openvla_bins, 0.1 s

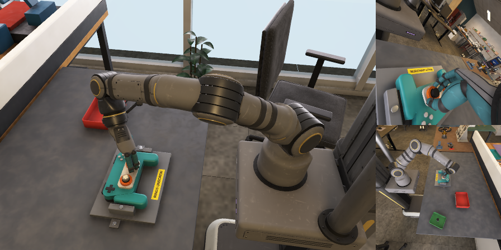R -156 101 780, -2 71 70, 38 66 -65, 26, tips 14 21 104, 21 60 105, 5 59 105. Base. Camera 1560, 1 -72 -70

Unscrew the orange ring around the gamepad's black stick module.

128 128 128 128 128 128 89 128 127 128 128 129 128 128 129 128 128 128 128
